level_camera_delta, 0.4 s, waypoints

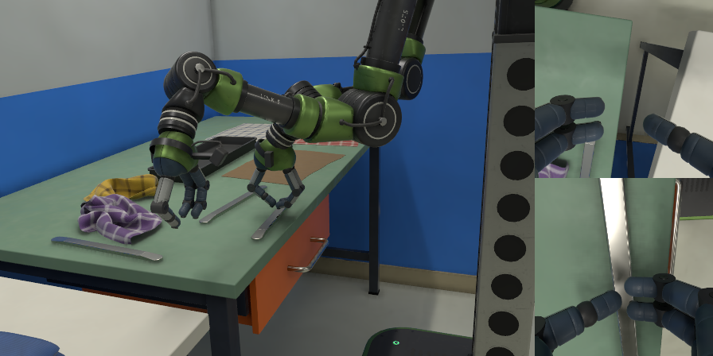R 1 382 1068, 0 100 0, 95 0 -32, 3, tips 0 -10 130, 12 9 131, -12 9 131. L -155 304 797, 0 100 0, -34 0 -94, 31, tips 0 24 129, 12 -24 131, -12 -24 131. Base. Camera 1204, -1 28 96, 100 5 0

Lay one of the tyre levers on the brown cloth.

R500491500500502500497t500509496i500492497m500492497 L500500500500501500501t500500500i500500500m500500500 B500500500
